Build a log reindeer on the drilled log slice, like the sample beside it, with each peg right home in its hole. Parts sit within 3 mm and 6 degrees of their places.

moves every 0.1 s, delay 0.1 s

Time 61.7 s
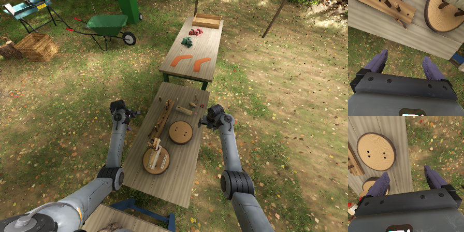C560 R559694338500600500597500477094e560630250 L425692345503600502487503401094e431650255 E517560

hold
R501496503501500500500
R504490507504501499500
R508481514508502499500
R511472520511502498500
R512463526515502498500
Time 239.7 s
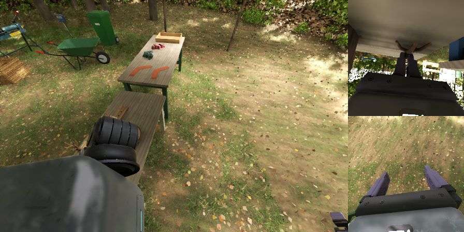C552 R650638236571564530528513405094e543635171 L319738267425562520475501403010e405637298 E580552

L494475489500494500500e488484521
L489473480500490500500
L485474472501486499500
L483477467502483499500
L482477467502482500500
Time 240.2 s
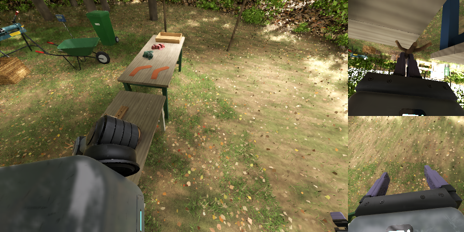C552 R649638236571564530528513405094e543635171 L314724257422563507492502400010e398628305 E580552

L482476469502481500500
L482475475503481501500
L484475479504482502500
L485474482505483502500e491485504
L485474485505483502500e496490507
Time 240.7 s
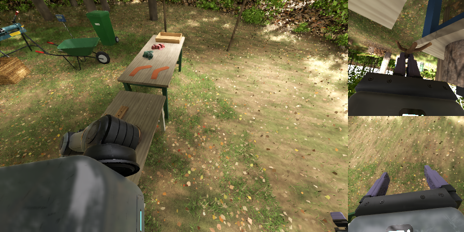C552 R649638236571564530529513405094e543635171 L304710242423562484527509404010e392619306 E580552

L484473490506483503500e498492510
L485473495507483504500e499493512
L485472499507483505500e500493513
L485472503507484505500e500492514
L485472508508485506500e500492515
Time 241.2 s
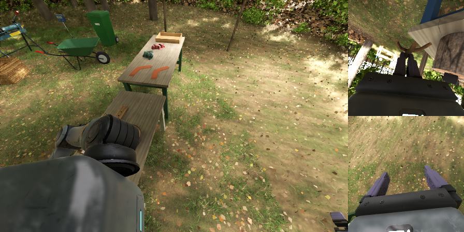C552 R650638236571564530528513405094e543635171 L296695238427559467555523420010e391615312 E580552

L485472512509485506500e501492515
L486472517509485506500e502491516
L487472520509486507500e503492517
L487472524510486508500e505494518
L487473528510487508500e506495518
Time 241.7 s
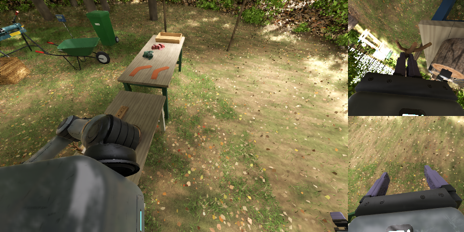C552 R650638236571564530528513405094e543635171 L288680247430557457570543443010e393611321 E580552

L488473533510488508500e507495518
L489473537511488509500e507493519
L491474540512488510500e508491520
L492474543512489510500e508488521
L495475545511490509500e509488521
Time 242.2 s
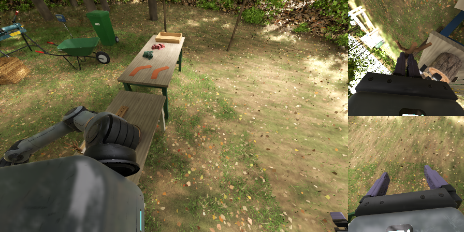C552 R649638236571564530528513405094e543635171 L282665267431554452571565471010e397606332 E580552

L496476548511490509500e510487521
L499478549512490510500
L501479549512491510500
L503481550512492509500e514489520
L505483550512492509500
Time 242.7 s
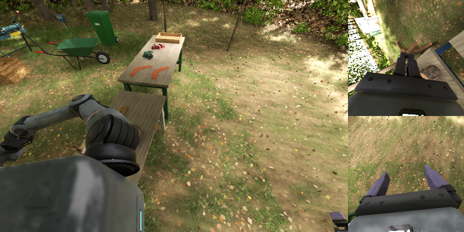C552 R649638236571564530528513405094e543635171 L281652293430552451560580500010e403599344 E580552

L509485550512492509500
L511485551512492509500e518490519
L513486551512492509500e519492518
L515489550512493509500
L518490549512493509500
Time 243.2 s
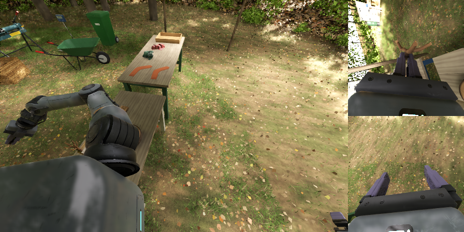C552 R649638236571564530528513405094e543635171 L286644322428551453543586527010e413592355 E580552

L520491549513492509500
L523493548514492509500
L525494546514492509500
L528497545514492508500
L529498544514492508500
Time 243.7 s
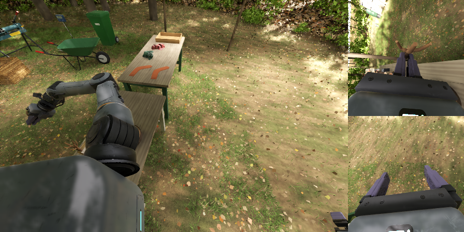C552 R649638236571564530528513405094e543635171 L298640348426550455522581554010e425584364 E580552

L530499541514492508500
L532500538514491508500
L534502535514491507500
L535503533514490506500
L535505529514490506500
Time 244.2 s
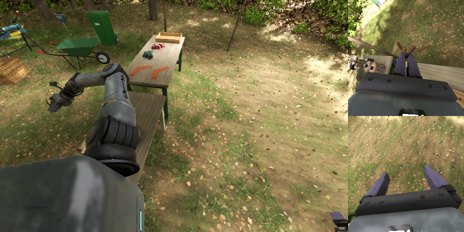C552 R650638236571564530528513405094e543635171 L316640370426551456500565576010e437577369 E580552

L535506527514490506500
L537507523514489506500
L537508521513488505500
L537509518512488504500
L537509515512487505500
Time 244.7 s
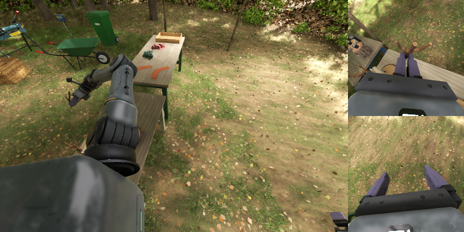C552 R650638236571564530528513405094e543635171 L336643383430555454476542587010e446570371 E580552

L538511511512487505500
L537512508512486504500
L537512505511486503500
L538513504510485503500
L538514500509484503500
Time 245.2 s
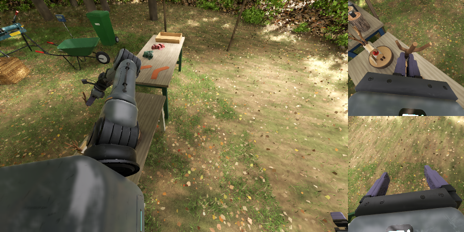C552 R649638236571564530528513405094e543635171 L357649389438560450451519585010e452566372 E580552

L538514498508484503500
L538515495507483503500
L538516492506483503500
L538516489504483503500
L537516489503483502500
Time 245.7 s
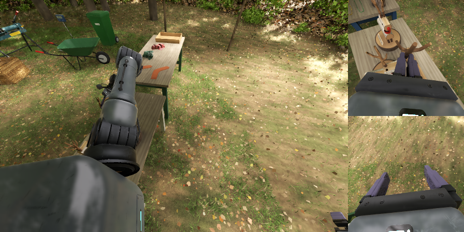C552 R649638236571564530528513405094e543635171 L378658386451564441426504567010e453564372 E580552

L531517490503486501500
L523518492502489501500
L512516495501494501500
L504511498500498500500
L501505500
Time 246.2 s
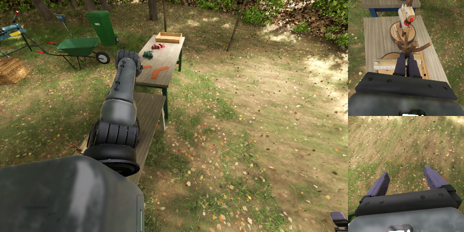C552 R649638236571564530528513405094e543635171 L391666382462565434414500551010e452567372 E580552

L500501500500500500500
hold
hold
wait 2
Le495502500
hold
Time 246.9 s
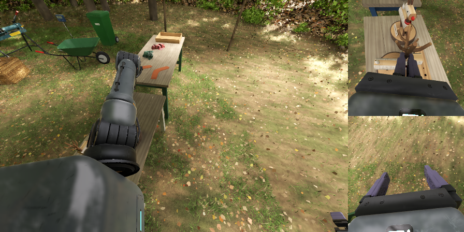C552 R649638236571564530528513405094e543635171 L391667382462565434414500550010e451568372 E580552

L500501500e492505498
Le492506499
hold
Le495504499
hold
